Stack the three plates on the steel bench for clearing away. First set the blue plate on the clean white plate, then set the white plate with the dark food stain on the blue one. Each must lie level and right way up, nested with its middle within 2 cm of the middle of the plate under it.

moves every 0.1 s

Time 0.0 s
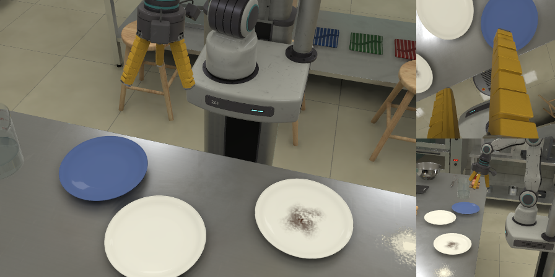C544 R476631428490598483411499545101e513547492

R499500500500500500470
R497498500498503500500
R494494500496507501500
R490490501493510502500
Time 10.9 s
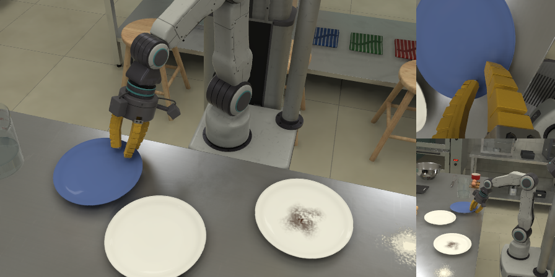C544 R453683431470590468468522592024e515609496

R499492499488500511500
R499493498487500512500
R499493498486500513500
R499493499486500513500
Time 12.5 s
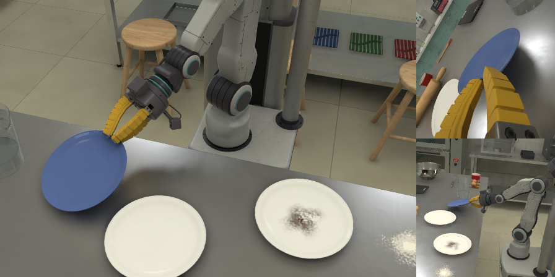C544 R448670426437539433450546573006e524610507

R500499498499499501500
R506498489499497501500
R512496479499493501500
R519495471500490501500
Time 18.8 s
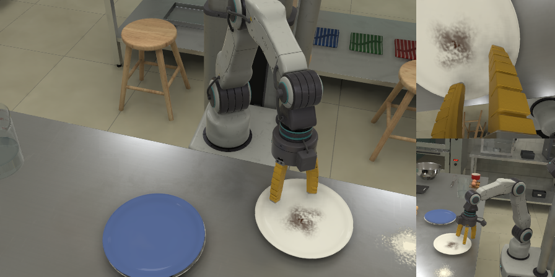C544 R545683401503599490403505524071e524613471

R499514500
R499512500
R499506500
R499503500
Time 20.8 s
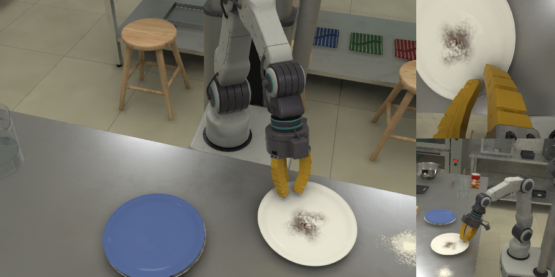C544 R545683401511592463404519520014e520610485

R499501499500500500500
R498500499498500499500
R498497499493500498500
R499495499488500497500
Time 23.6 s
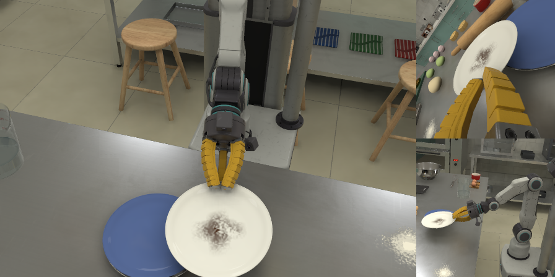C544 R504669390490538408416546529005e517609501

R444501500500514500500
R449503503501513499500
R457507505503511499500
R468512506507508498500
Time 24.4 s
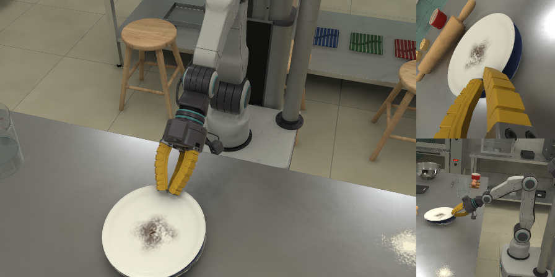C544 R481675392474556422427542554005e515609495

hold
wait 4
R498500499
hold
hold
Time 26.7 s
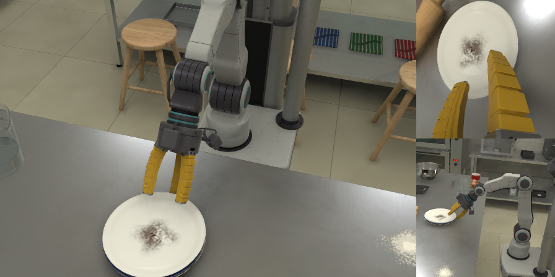C544 R481676391479577439430532564059e513609488

hold
R501495505500500500512
R503488510499500500500
R504477514498500500500
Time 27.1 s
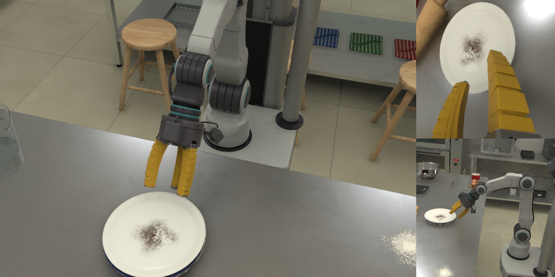C544 R482673394479576438430532563059e514609491

R504468515497500501500
R504464516496500501500
R504465515496500501500
R503470513497500501500
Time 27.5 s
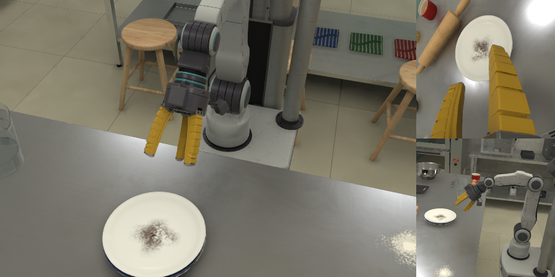C544 R484657401478571434429535561071e518609503

R502477509
R501488504499500500500
R500496501
hold
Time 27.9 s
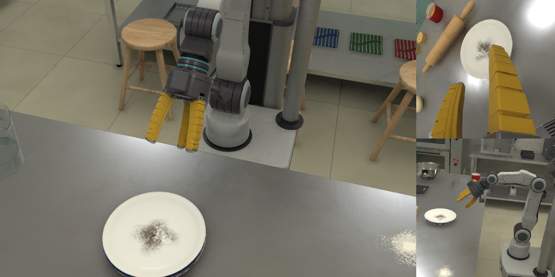C544 R485652403477571433429535561072e519609507

hold
hold
hold
R499501499
R499501498
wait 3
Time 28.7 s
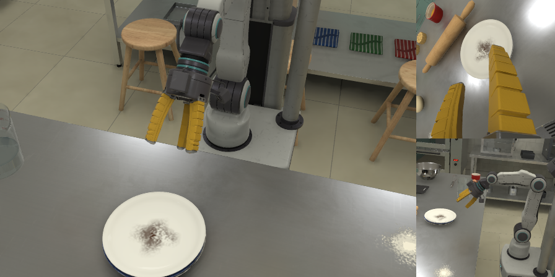C544 R485653403477571433429535561072e519609507

hold
hold
hold
hold
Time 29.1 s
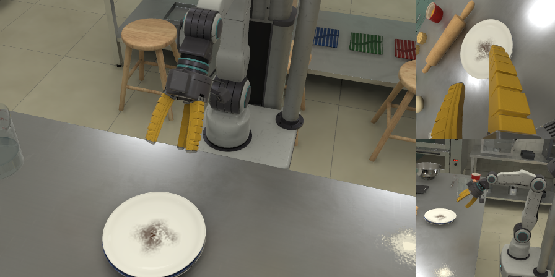C544 R485653403477571433429535561072e519609507

hold
hold
hold
hold
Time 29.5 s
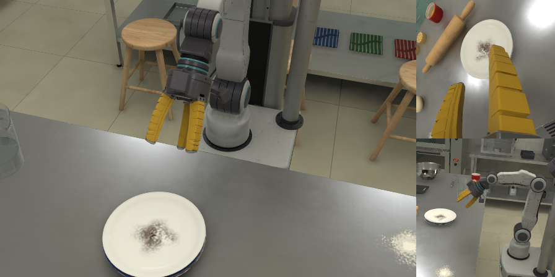C544 R485653403477571433429535561072e519609507

done
